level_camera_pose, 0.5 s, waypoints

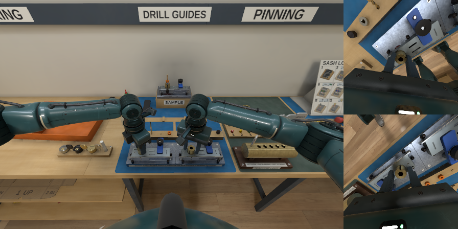R 78 471 334, 0 100 0, -91 0 41, 37. L -122 470 333, 0 100 0, 64 0 -77, 28. Base. Head 0 41. Camera 547, 0 66 75, 100 0 0
R519618333500600500409500541037 L470618333500600500564500423028 B500500500 E500500

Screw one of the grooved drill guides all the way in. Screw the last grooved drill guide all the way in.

R519618333500600500428500431037 L470618333500600500564500423018 E499499
